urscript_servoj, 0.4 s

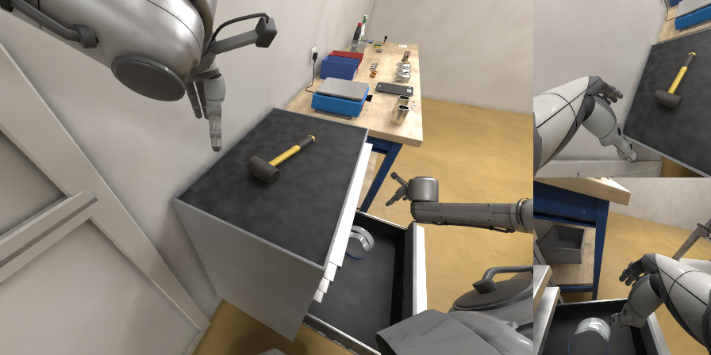R joints 14 83 -60 87 20 -39 138, 520 -718 396, 31 9 -95, 29 -96 0, 70, tips 12 8 134, 25 94 135, 6 94 135, -11 95 131. L joints 149 42 -112 127 95 -55 109, 505 -45 861, 0 0 -100, -100 0 0, 104, tips 9 10 133, 25 -112 135, 6 -113 135, -11 -113 131. Torso joints 727. Camera 133 -29 1064, 69 -22 -69, -30 -95 0
servoj([0.2506, 1.4529, -1.0466, 1.5249, 0.3472, -0.6785, 2.4132]) # right
rq_move(82) # right
set_thumb([0.012, 0.008, 0.134]) # right
set_index([0.025, 0.094, 0.135]) # right
set_middle([0.006, 0.094, 0.135]) # right
set_ring([-0.011, 0.095, 0.131]) # right
servoj([2.5937, 0.7271, -1.9566, 2.2183, 1.6590, -0.9593, 1.9089]) # left
rq_move(0) # left
set_thumb([0.009, 0.010, 0.133]) # left
set_index([0.025, -0.112, 0.135]) # left
set_middle([0.006, -0.113, 0.135]) # left
set_ring([-0.011, -0.113, 0.131]) # left
set_torso([0.727])

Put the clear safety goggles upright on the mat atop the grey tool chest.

servoj([0.2868, 1.3562, -1.0458, 1.4179, 0.3631, -0.7173, 2.4450]) # right
set_thumb([0.011, 0.008, 0.134]) # right
set_index([0.025, 0.095, 0.135]) # right
set_middle([0.006, 0.095, 0.135]) # right
servoj([2.6039, 0.7326, -1.9455, 2.2172, 1.6808, -0.9696, 1.8970]) # left
